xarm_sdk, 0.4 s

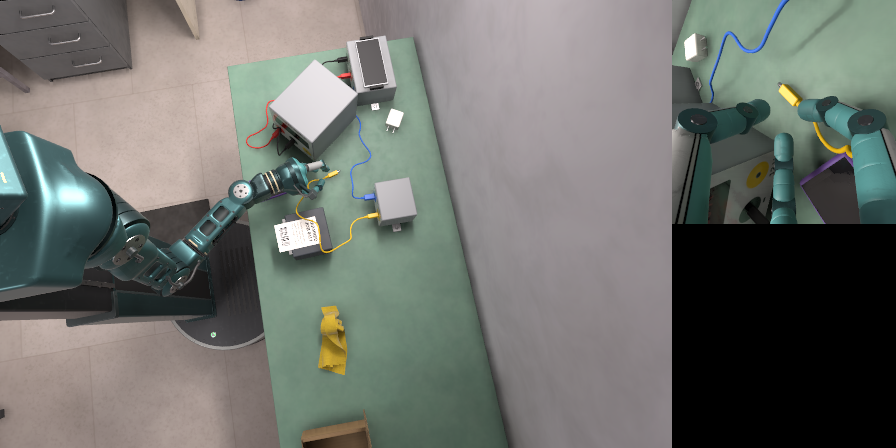R 445 189 54, 68 18 -71, -68 -19 -71, 29, tips 0 -23 152, 20 11 152, -20 11 152. Base. Camera 419 -197 1253, 4 19 -98, 98 -19 0
arm.set_servo_cartesian([445.1, 189.4, 54.1, -135.0, -0.2, -74.9])
arm.set_gripper_position(167)
arm.move_thumb(0.0, -22.9, 152.2)
arm.move_index(19.8, 11.4, 152.0)
arm.move_middle(-19.6, 11.3, 152.0)
base.move(0.0, 0.0, 0.0)

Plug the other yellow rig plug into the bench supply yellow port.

arm.set_servo_cartesian([456.0, 190.6, 49.7, -135.0, -0.2, -74.9])
arm.set_gripper_position(168)
arm.move_thumb(0.0, -22.8, 151.9)
arm.move_index(20.2, 11.4, 152.1)
arm.move_middle(-19.9, 11.6, 152.1)
base.move(-0.2, 0.0, 0.0)
